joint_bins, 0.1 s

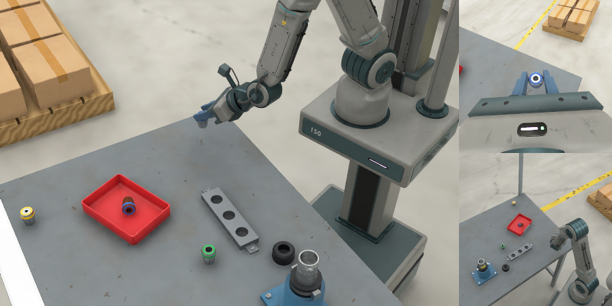R joints 14 24 -10 142 -118 42 -13, 385 -299 82, 19 -78 -60, -97 -23 0, 32. Torso joints 512. Base. Camera 1307 595 1096, -56 -48 -67, -65 76 0

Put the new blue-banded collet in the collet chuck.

120 121 132 129 135 128 119 52 128 128 128 128
